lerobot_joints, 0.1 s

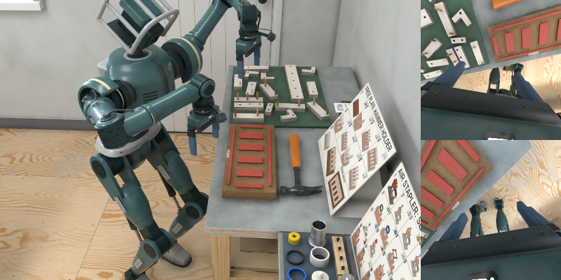R joints 107 35 -87 108 -73 97 -106, 402 -109 1042, 0 0 -100, 0 -100 0, 110. L joints -14 132 42 114 133 -91 48, 343 255 1144, 2 3 -100, 5 -100 -3, 110. Torso joints 352. Base. Camera 1162 -1087 1899, -50 66 -56, 81 59 -3
{"right_j1.pos": 107.0, "right_j2.pos": 34.8, "right_j3.pos": -87.3, "right_j4.pos": 107.8, "right_j5.pos": -72.7, "right_j6.pos": 97.4, "right_j7.pos": -105.6, "right_grip.pos": 100, "left_j1.pos": -13.8, "left_j2.pos": 131.8, "left_j3.pos": 41.7, "left_j4.pos": 113.9, "left_j5.pos": 133.5, "left_j6.pos": -91.2, "left_j7.pos": 48.1, "left_grip.pos": 100, "t1.pos": 351.5, "forward.pos": 0.0, "left.pos": 0.0, "turn_left.pos": 0.0}

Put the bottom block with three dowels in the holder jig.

{"right_j1.pos": 107.1, "right_j2.pos": 34.8, "right_j3.pos": -87.3, "right_j4.pos": 107.8, "right_j5.pos": -72.7, "right_j6.pos": 97.4, "right_j7.pos": -105.5, "right_grip.pos": 100, "left_j1.pos": -8.2, "left_j2.pos": 130.6, "left_j3.pos": 35.8, "left_j4.pos": 114.8, "left_j5.pos": 132.1, "left_j6.pos": -92.3, "left_j7.pos": 48.5, "left_grip.pos": 100, "t1.pos": 351.3, "forward.pos": 0.0, "left.pos": 0.0, "turn_left.pos": 0.0}
